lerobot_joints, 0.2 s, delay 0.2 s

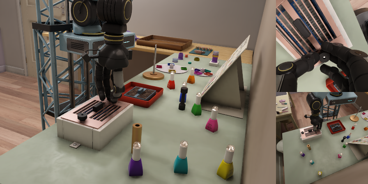R joints -1 34 -48 127 42 38 131, 443 -307 92, -3 2 -100, -88 48 4, 20, tips 0 -17 175, 30 6 173, 0 26 179, -30 7 174. Torso joints 484. Camera 921 -913 407, -49 79 -36, 84 54 6
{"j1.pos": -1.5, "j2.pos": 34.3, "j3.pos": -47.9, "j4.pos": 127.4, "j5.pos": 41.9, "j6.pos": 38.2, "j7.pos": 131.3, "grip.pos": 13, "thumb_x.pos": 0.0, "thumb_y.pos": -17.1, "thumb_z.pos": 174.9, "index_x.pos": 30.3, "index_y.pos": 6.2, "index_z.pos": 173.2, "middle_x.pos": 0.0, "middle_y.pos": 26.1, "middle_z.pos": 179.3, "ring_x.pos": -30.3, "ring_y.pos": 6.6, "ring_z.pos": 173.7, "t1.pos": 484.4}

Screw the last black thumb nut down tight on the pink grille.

{"j1.pos": -0.8, "j2.pos": 32.9, "j3.pos": -47.1, "j4.pos": 129.1, "j5.pos": 43.9, "j6.pos": 35.5, "j7.pos": 129.9, "grip.pos": 5, "thumb_x.pos": 0.0, "thumb_y.pos": -17.7, "thumb_z.pos": 174.2, "index_x.pos": 30.3, "index_y.pos": 6.3, "index_z.pos": 173.2, "middle_x.pos": 0.0, "middle_y.pos": 26.4, "middle_z.pos": 179.3, "ring_x.pos": -30.3, "ring_y.pos": 6.6, "ring_z.pos": 173.0, "t1.pos": 484.3}
